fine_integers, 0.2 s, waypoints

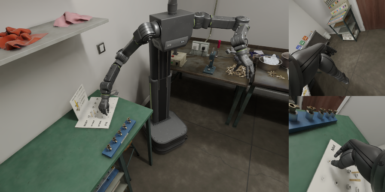R 162 -610 51, 0 0 -100, 76 -65 0, 4, tips 12 27 105, 13 52 106, 6 36 62, -9 34 55, -18 33 50. L 524 221 316, 0 0 -100, -100 0 0, 81, tips 13 10 103, 18 -89 104, 3 -90 105, -11 -90 102, -24 -88 86. Base. Camera 1047 -675 880, -71 30 -64, 44 90 -6
16163,-60973,5111,-28506,-13170,-19,420,1241,2722,10462,1310,5181,10589,552,3624,6202,-862,3384,5525,-1801,3273,4988,52352,22063,31577,22200,-22200,-21,8060,1263,1031,10331,1773,-8901,10426,333,-8951,10525,-1054,-9011,10210,-2367,-8786,8575,0,0,0

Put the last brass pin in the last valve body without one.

16152,-61005,3964,-28504,-13169,-19,407,1256,2717,10461,1300,5205,10590,551,3618,6204,-866,3385,5530,-1772,3275,4996,52362,22054,31576,22201,-22200,-5,8060,1263,1031,10331,1773,-8901,10426,333,-8951,10525,-1055,-9011,10210,-2367,-8786,8575,-4,6,-3
